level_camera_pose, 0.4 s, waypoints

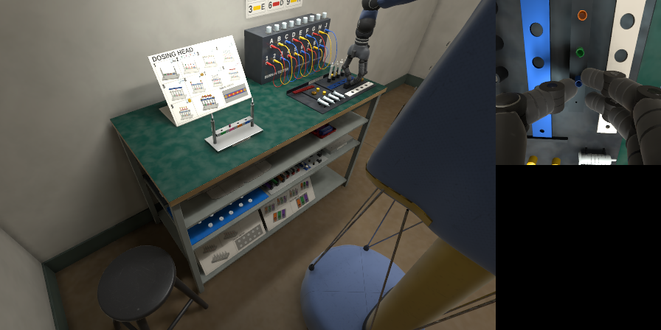R 541 623 1324, 0 100 0, 62 0 -78, 6, tips 0 -13 175, 15 12 175, -15 19 178. Base. Camera 1474, 0 68 73, 100 1 0
R635656581500600500562500422006t500500500i500500500m500500500 B500500500

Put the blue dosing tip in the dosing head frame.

R635654581500600500562500422002t500503500i500497499
